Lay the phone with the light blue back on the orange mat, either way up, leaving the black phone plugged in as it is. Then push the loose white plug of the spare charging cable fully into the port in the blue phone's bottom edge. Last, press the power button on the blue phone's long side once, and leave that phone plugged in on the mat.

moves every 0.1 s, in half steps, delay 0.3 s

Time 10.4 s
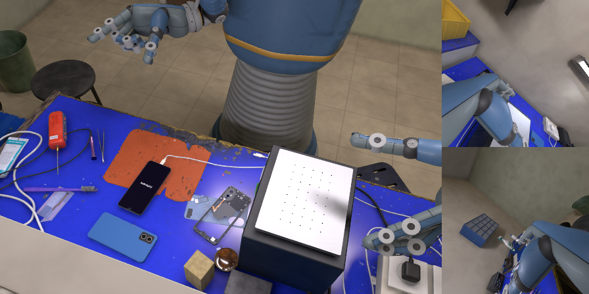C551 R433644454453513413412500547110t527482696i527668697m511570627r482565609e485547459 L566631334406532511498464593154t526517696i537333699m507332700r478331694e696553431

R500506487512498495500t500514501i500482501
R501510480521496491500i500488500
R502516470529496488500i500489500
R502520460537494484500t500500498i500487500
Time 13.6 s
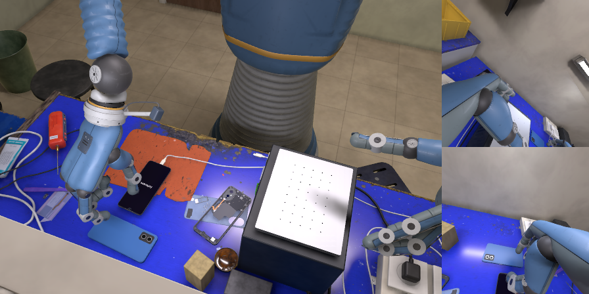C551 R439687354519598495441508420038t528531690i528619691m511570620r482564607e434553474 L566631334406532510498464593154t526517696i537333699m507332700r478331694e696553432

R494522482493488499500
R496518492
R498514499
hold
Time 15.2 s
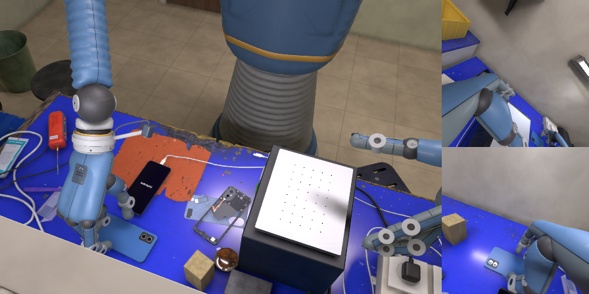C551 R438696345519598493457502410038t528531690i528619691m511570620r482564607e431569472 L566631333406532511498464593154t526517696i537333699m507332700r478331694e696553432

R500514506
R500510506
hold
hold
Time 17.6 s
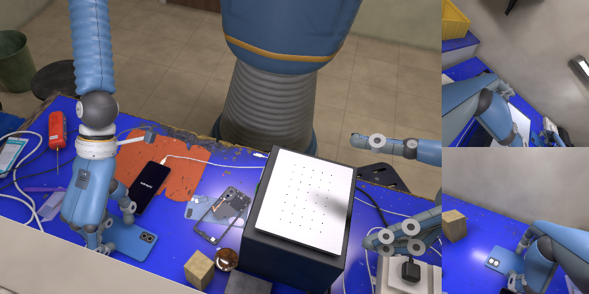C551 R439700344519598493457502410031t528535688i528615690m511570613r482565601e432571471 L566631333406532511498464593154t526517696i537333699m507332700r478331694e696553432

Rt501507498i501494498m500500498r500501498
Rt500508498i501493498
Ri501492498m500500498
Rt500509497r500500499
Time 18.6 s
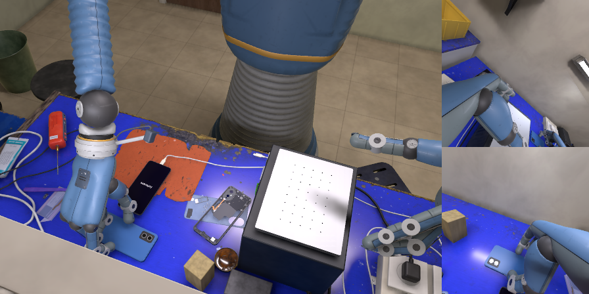C551 R439700344519598493457502410032t528535688i528615689m511570607r482567595e432571471 L566631333406532511498464593154t526517696i537333699m507332700r478331694e696553432

R502478507
R502472507t501516495i502486496m500500498r500500498
R500468506
R500470506t501518495i502485495m500500498r500501499
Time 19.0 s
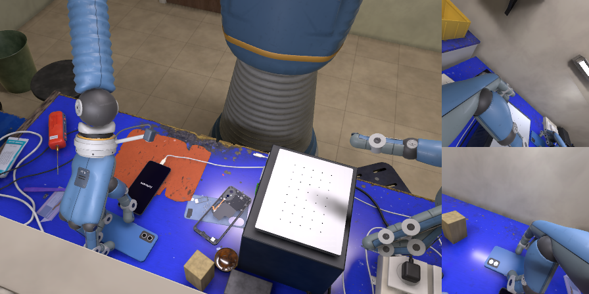C551 R438698344519598493457502410033t528534687i529615689m511571606r482568594e432569472 L566631333406532511498464593154t526517696i537333699m507332700r478331694e696553432

R502480504
Rt501519495i502483495m500501498r499501499
hold
hold
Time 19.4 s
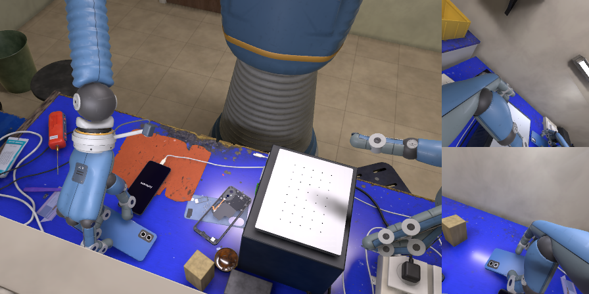C551 R438694344519598492457501410033t528534687i528615689m511571604r482568592e431567472 L566631334406532511498464593154t526517696i537333699m507332700r478331694e696553432

hold
Ri503483495r500500499
R502494507
R504492508
hold
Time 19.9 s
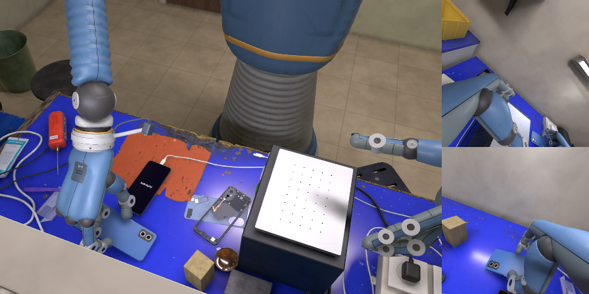C551 R438694344519598493457502410033t528534687i528615689m511572602r481569591e431567473 L566631333406532511498464593154t526517696i537333699m507332700r478331694e696553432

R502492507
hold
hold
hold
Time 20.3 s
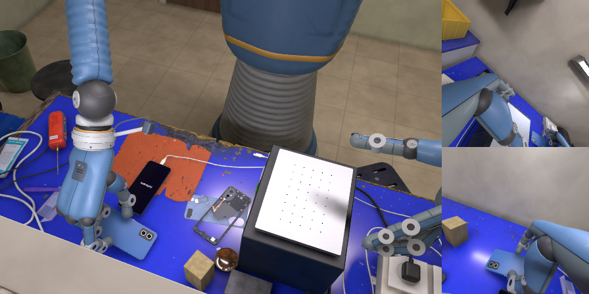C551 R439693345519598492457502410033t528535687i529615689m511572602r481569590e431566473 L566631334406532511498464593154t526517696i537333699m507332700r478331694e696553432

R500504506
R500512506
R500518506
R502520504
R502518504
R502516507
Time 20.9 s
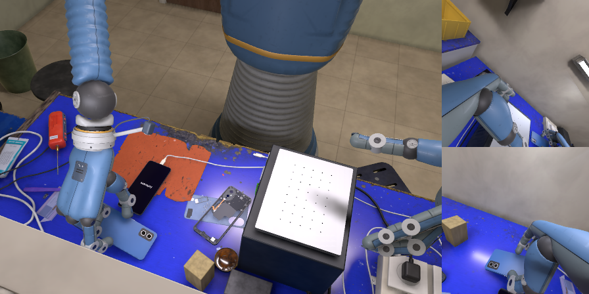C551 R439694345519598493457502410033t528535687i529615689m511572602r481569590e431567473 L566631334406532511498464593154t526517696i537333699m507332700r478331694e696553432

R500510506
R500506506
hold
R500502506t501514496i501487496
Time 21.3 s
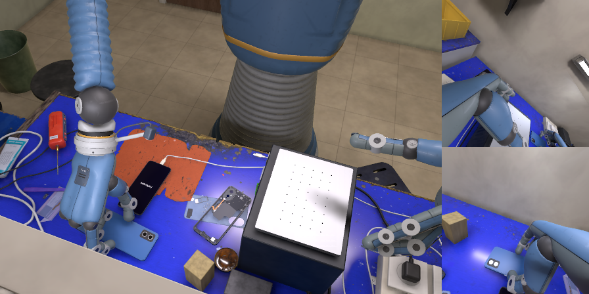C551 R439698345519598493457502410033t528535687i529615689m511572602r481569590e432570472 L566631333406532511498464593154t526517696i537333699m507332700r478331694e696553432

Rt500505499i500496499
Rt500500501i500501502
R502494504t499498504i500502504
hold
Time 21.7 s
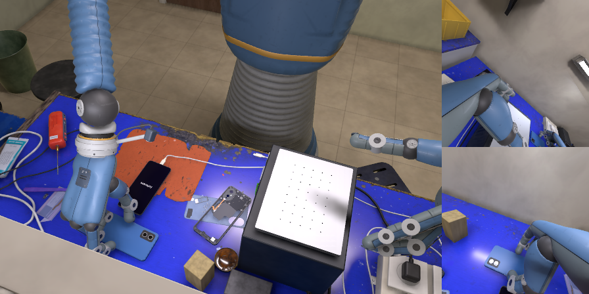C551 R439699345519598493457502410033t528534687i529615689m511572602r481569590e432570471 L566631334406532511498464593154t526517696i537333699m507332700r478331694e696553432

Rt500498502m500499505r500498504
R502496507t500499500i499501500m500499508r500498507
Rt500498500i499502500m500500509r501498508
Rm500500509r501499509
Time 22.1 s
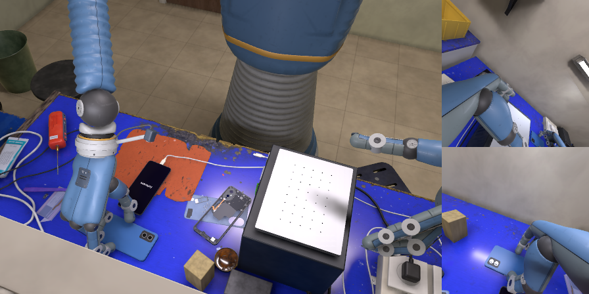C551 R439699345519598493457502410036t527532691i528617692m511572602r481569591e432570471 L566631334406532511498464593154t526517696i537333699m507332700r478331694e696553432

Rt500499500m500499507r501498507
Rr500499504
R502496504500500503500m500499502
R503496503502500507500m500500502r500500501
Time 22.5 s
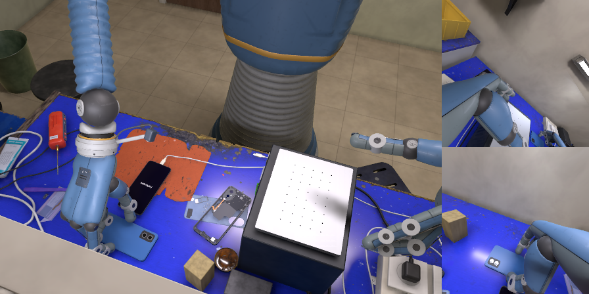C551 R439699345519598493457502410038t527531691i527619692m511571612r482566600e432570471 L566631333406532511498464593154t526517696i537333699m507332700r478331694e696553432

R506496502505500512500m500500502r500500502
R509496502509500521500m500500502
R512496502510500522500t500499500
R510498503509500521500
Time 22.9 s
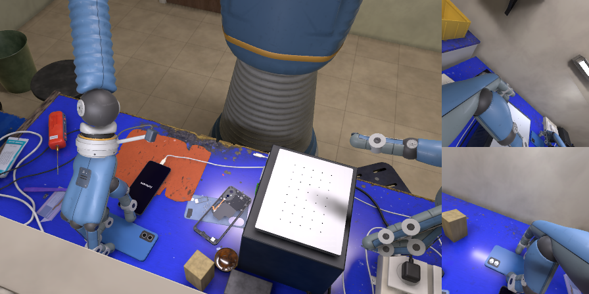C551 R439699345517598493457502410037t527531691i527619692m511570617r482565604e434570470 L566631334406532511498464593154t526517696i537333699m507332700r478331694e696553432

R507502504506500515500
R505506504
hold
hold
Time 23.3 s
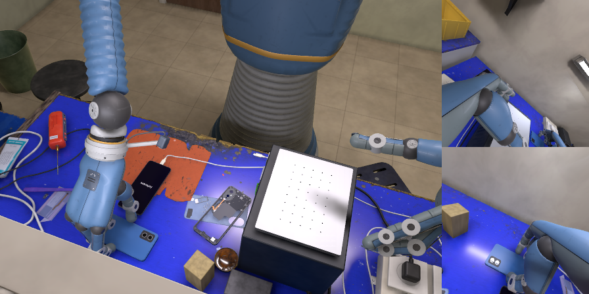C551 R440700345508600498457502410038t528530691i527619692m511570619r482565606e439568467 L566631333406532511498464593154t526517696i537333699m507332700r478331694e696553432

R500502506
Rt500506498i500496499m500500499r500500499
R500502506500500500500t500506499m500500497r500500498
Rm500500496r500500497
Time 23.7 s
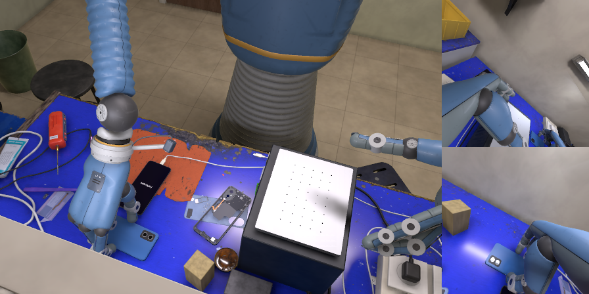C551 R440700344504600500457501410038t528530691i527619692m511570619r482565606e442568466 L566631334406532511498464593154t526517696i537333699m507332700r478331694e696553432

Rr500500497
Rm500500498
R500500506
hold
R500498506
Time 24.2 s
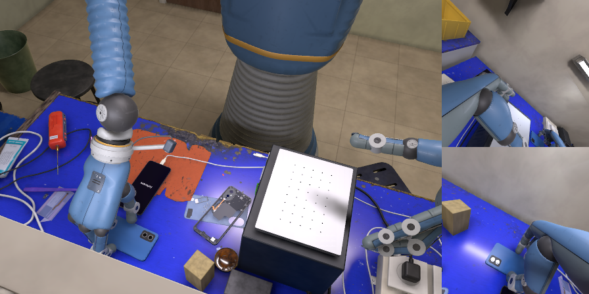C551 R440700344504600500457501410036t528532690i527619692m511570615r482565602e442568466 L566631333406532511498464593154t526517696i537333699m507332700r478331694e696553432

hold
R500496506
hold
R500496506t500502499m500500499r500500499
Rt500502499i500497499
R500496506t500502499e506522492
Rt500502499i500497499m500500499r500501499e508520494
Rt500503499i500497499m500500498r500501498
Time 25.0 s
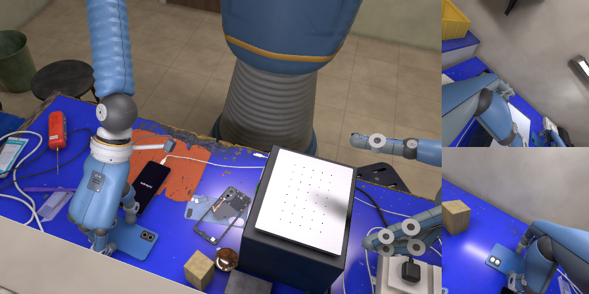C551 R440700345504600500457501410032t528535689i528617692m511570614r482565601e442568466 L566631333406532511498464593154t526517696i537333699m507332700r478331694e696553432

Rt501504499i501496499
Ri501496499m500500498r500500498
Rt501506498i501495498m500500498
Ri500494498r500500498
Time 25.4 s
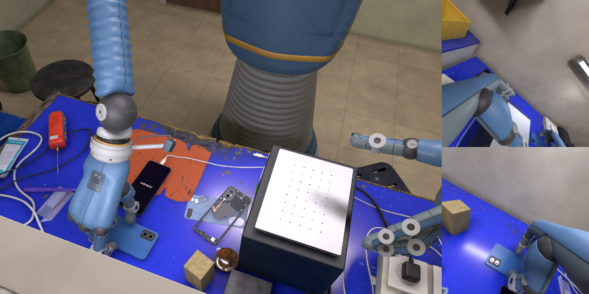C551 R440700345504600500456501410031t528535688i528614691m511570612r482566600e443567466 L566632333406532511498464593154t526517696i537333699m507332700r478331694e696553432

Rt500507497m500500498
R499492504t500508497i501492498r500501498
R500490506t500509497m500500498
R499488504t500510497i501491497
R500484506m500501498r500500499
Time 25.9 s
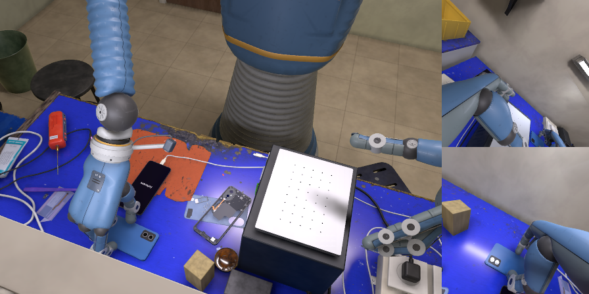C551 R440700345504600500457501410031t528535688i528615690m511570609r482566597e443567466 L566631333406532511498464593154t526517696i537333699m507332700r478331694e696553432

R500480506t501511497i502489497
R502476504t501512497i502488497r500501498
R502474504
R502474504t501513496i502487496m500500498
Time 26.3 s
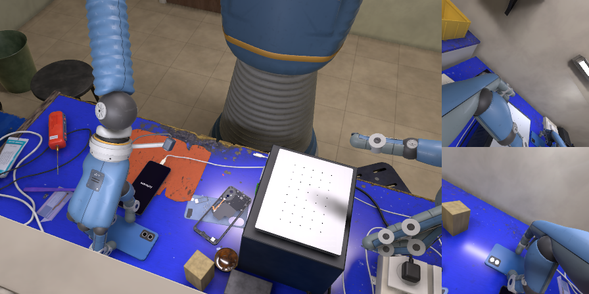C551 R439699345504600500456501410031t528535687i528615690m511571607r482567596e442566466 L566631333406532511498464593154t526517696i537333699m507332700r478331694e696553432

hold
Rt501515496i502485496m500500498r500500498
hold
Rt500516495i502484495m500500498
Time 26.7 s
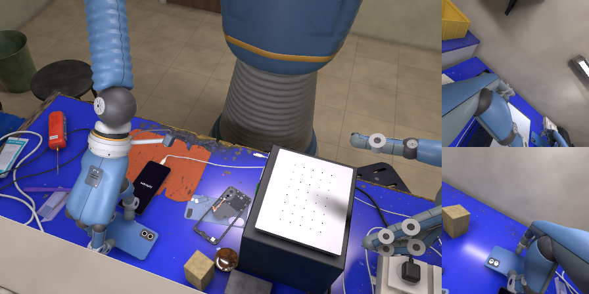C551 R440695345504600500457501410032t528535687i529615690m511571606r482568594e442564467 L566631334406532511498464593154t526517696i537333699m507332700r478331694e696553432

hold
Rt501518495i503483495m500501498r499501499
R499494504498500499500
R498492506497500495500
R495492506495500491500
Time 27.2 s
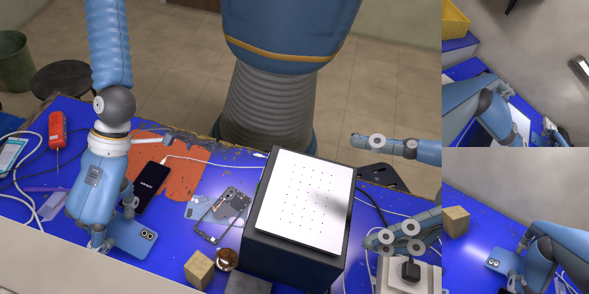C551 R440695345504600500457501410032t528535687i528615690m511571603r482568592e442564467 L566631333406532511498464593154t526517696i537333699m507332700r478331694e696553432

R494492508493500486500
R494492508493500484500m500500499r500500499
R495492509493500484500
R496492507493500484500
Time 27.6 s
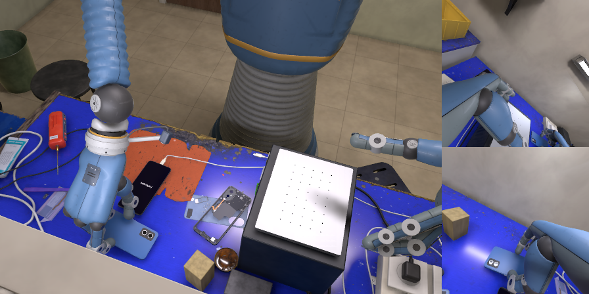C551 R439694345507600498457501410032t528535687i529615690m511572602r481569591e440563468 L566631333406532511498464593154t526517696i537333699m507332700r478331694e696553432

R496492507493500486500
R496492507495500491500
hold
hold
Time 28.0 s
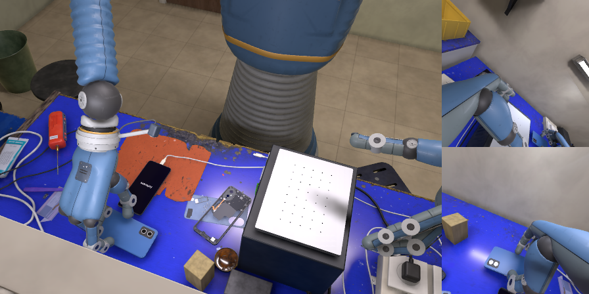C551 R439694345516599494457502410032t528535687i529615690m511572601r481569590e434565471 L566631334406532511498464593154t526517696i537333699m507332700r478331694e696553432

R502494504
hold
hold
hold
hold
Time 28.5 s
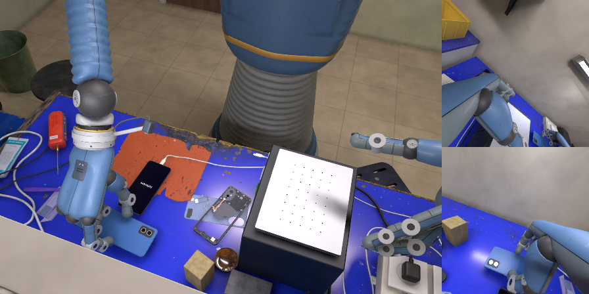C551 R439693345519598493457502410032t528535687i529615690m511572601r481569590e431565473 L566631333406532511498464593154t526517696i537333699m507332700r478331694e696553432

Li498500500m500510500r500502500
Li495500500m500541492r500531500
Li492500499m501579463r501581479
Li492500499m503580429r503596432
Lm504548439r503563418
Lm502515467r503519440
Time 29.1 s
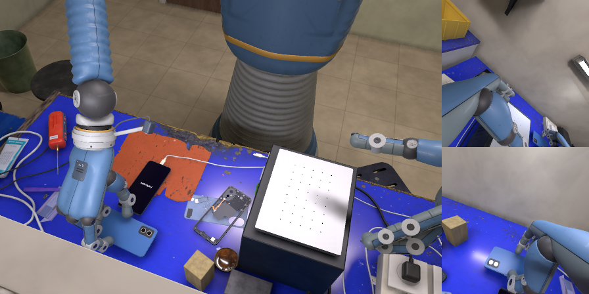C551 R439693345519598493457502410032t528535687i529615690m511572601r481569590e431566473 L566631333406532511498464593150t526517696i535333698m507349698r478341694e696553432

Lm501504489r501501478
Lm500501492r501500494
Lt500496501i500505501r500500498
R502494507498502499500 Lt500488502i500513501
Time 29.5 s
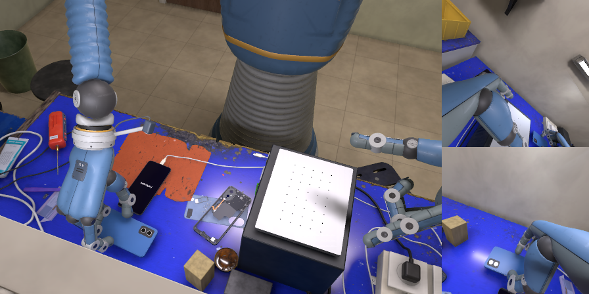C551 R439693345519598493457502410032t528535687i529615690m511572601r481569590e431566473 L566631334406532511498463593109t526518696i527337699m510429628r481436613e696553432

R502490510497502497500
R503484513498504496500 Lt500486500i500506498
R503480515497506495500 Lt500489500i500508499
R504478524497512495500 Lt499489500i499512500
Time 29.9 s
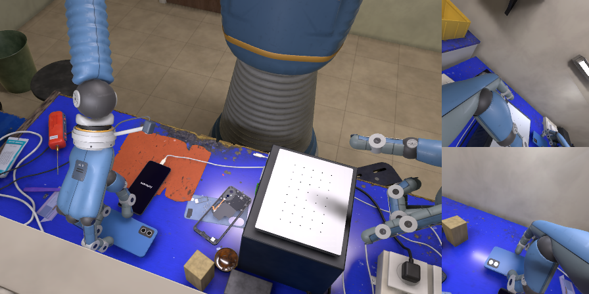C551 R439693345519598493457502410032t528535687i529615690m511572601r481569590e431565473 L566631333406532511498464593099t527512698i527345701m510430620r482435607e696553432

R504476532497518495500 Lt499488500i499513500
R506478539498526496500 Lt500489500i500512500
R504480542498530496500 Lt500490500i500512500
R503484547500536497500 Lt500491500i500512497
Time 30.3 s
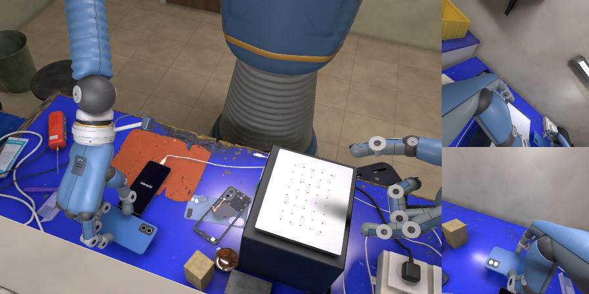C551 R439691347522597490453501412032t528535687i529615690m511572601r481569590e431561473 L566631334406532511498464593077t527497698i527358700m510430620r482435606e696553432

R501488555500546497500 Lt500491500i501512490
R501494564501554498500 Lt500491499i503512481
R503496571501560498500 Lt501491494i504511483
R502498572503562500500 Lt502490488i503510490
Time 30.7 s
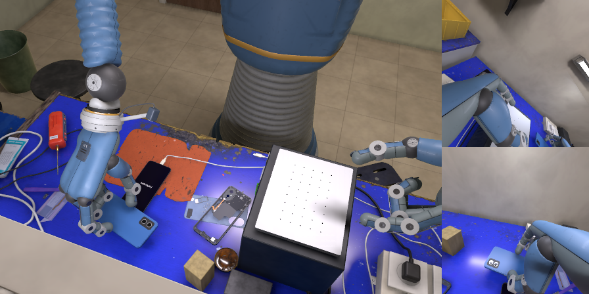C551 R440688351522596484440501420032t528535687i529615690m511572601r481569590e436551473 L567631333406532511498463593055t526483698i526374699m510430620r482435606e696553432

R505498572503564500500 Lt502491485i502510497
R503498571504564501500e539500478 Lt501496491i501511500
R505500572506564500500 Lt501491489i500505500
R503500571506564500500 Lt501489493i500504500
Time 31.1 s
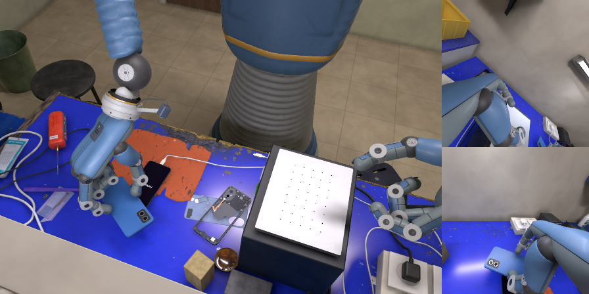C551 R440687361517596476417501444032t528535687i529615690m511572601r481569590e437546474 L566631334406532511498464593035t528470692i531390679m510430620r482435606e696553432

R505500569504564498500 Lt501490495
R506498568504564498500 Lt500493499
R510498566506564500500 Lt500493500
R509500565506566500500 Lt500496499i500502499m500500499r500500499
